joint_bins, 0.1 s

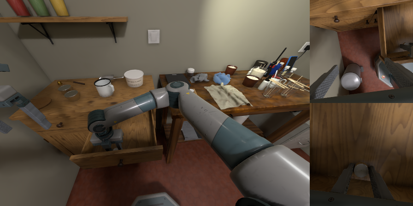R joints 83 -7 -98 101 -98 85 -71, 412 173 17, 0 -1 -100, 0 -100 1, 44. L joints 109 78 -84 123 107 -108 48, 423 439 266, 0 0 -100, 0 -100 0, 128. Torso joints 611. Base. Head -7 41. Camera 138 -7 590, 74 -9 -66, -12 -99 0

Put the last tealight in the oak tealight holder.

128 128 128 128 128 128 128 81 128 128 128 128 128 128 128 255 128 128 128 128 128 128
